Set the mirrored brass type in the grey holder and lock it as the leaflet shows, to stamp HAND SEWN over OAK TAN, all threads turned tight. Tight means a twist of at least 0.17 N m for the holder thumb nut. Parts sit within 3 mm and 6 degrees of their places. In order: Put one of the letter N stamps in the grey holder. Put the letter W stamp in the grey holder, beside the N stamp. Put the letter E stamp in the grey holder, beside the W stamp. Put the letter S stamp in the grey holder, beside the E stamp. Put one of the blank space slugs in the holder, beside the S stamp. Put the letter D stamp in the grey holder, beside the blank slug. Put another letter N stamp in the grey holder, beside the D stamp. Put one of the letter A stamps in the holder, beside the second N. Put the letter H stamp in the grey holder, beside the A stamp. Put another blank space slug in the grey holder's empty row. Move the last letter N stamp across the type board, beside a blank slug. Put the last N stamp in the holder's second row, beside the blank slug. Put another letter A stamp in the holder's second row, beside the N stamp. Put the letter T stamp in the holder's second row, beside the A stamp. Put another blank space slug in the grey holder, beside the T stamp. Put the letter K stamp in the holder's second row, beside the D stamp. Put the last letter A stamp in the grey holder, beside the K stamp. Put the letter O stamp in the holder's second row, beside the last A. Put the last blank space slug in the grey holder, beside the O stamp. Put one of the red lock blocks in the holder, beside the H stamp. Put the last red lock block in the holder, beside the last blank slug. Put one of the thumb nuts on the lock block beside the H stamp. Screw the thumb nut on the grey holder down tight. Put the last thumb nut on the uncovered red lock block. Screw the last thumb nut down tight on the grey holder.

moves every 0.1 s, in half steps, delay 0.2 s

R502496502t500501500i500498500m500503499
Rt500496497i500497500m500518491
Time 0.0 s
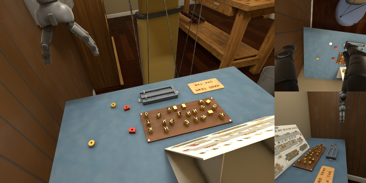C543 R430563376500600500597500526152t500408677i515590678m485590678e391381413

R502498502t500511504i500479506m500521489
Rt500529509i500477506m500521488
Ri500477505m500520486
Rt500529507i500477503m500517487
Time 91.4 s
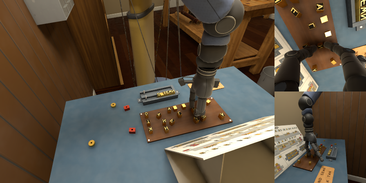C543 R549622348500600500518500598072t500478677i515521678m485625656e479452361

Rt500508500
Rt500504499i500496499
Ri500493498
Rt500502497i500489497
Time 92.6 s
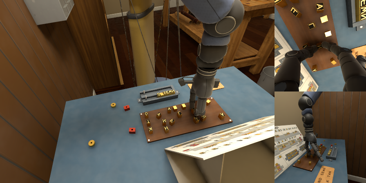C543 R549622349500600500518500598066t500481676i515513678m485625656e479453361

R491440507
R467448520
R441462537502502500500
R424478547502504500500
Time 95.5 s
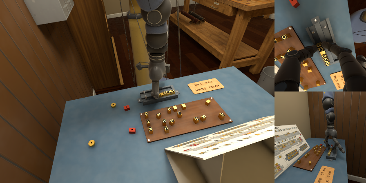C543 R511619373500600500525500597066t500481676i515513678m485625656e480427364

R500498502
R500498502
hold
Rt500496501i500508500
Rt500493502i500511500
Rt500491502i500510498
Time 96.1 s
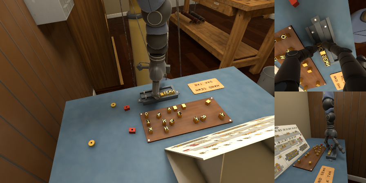C543 R511619373500600500525500597066t500481676i515513678m485625656e480428364

Rt500496501i500507500
Rt500501500i500501500
Rt500504499i500498501
Rt500504499
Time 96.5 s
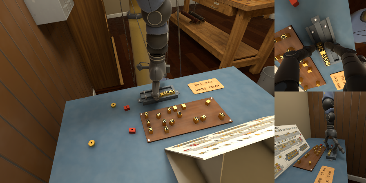C543 R511619373500600500525500597078t500473678i515523677m485625656e480428364

hold
hold
hold
R500484502
R502468502
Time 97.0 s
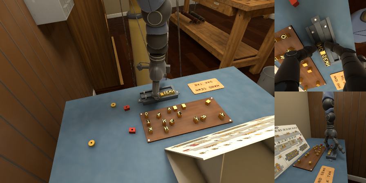C543 R511619373500600500525500597073t500477677i515521678m485625656e480428364

R513460495
R527460489
R547470475500498500500
R565484465
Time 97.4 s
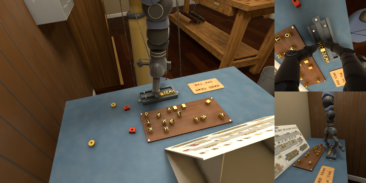C543 R513614372500600500525500597073t500478677i515521678m485625656e481423365

R579494459500498500500
R586496456500496500500
R588496456
R588496456500498500500
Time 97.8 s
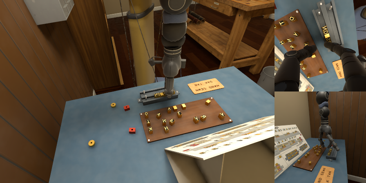C543 R526610365500600500524500597073t500478677i515521678m485625656e481424365

R588496458500496500500
R588498456
R588498456498498500500
R588500456498498500500
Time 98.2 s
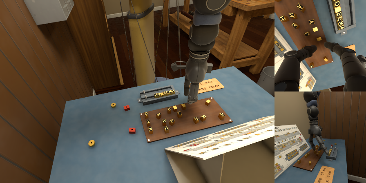C543 R546610354500600501521499598073t500478677i515521678m485625656e479437362

R579502459498496502500
R573504464
R556512472
R540518483498498500500
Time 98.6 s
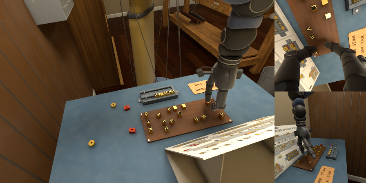C543 R564611344500600501519499598073t500478677i515521678m485625656e478459361

R521518492
R506514499
R500508502
hold
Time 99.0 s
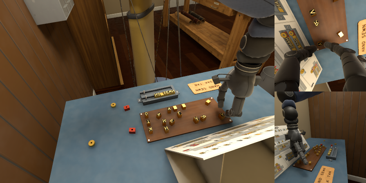C543 R573615339500600501518499598073t500478677i515521678m485625656e480477362

hold
hold
hold
R498504504
R498510504
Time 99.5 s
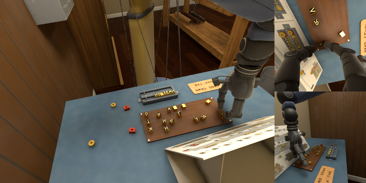C543 R574616339500600500518500598073t500478677i515521678m485625656e480479362

R498516504
R500516502
R500514504
R500508504
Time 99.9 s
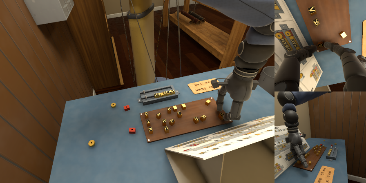C543 R573619339500600500518500598073t500478677i515521678m485625656e480481362

R498504502
R498500502
hold
hold
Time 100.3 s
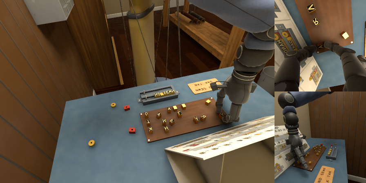C543 R573622339500600500518500598073t500478677i515521678m485625656e481483362

hold
Rt500506500i500494500
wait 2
Rt500503500i500496500
Rt500505500i500494500
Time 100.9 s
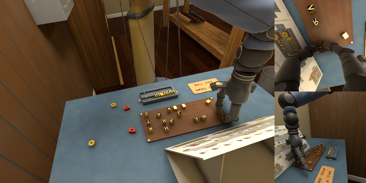C543 R573622339500600500518500598067t500481677i515517678m485625656e481483362

Rt500506499i500492499
Rt500507498i500491498
Rt500508497i500490496
Rt500508496i500489494
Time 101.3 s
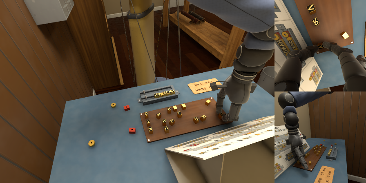C543 R573621339500600500518500598065t500483678i515516680m485625656e481483362

Rt500508495
hold
hold
hold
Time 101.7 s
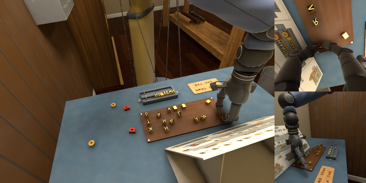C543 R573622339500600500518500598064t500484677i515516678m485625656e481483362

hold
hold
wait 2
R500480504
R498462504
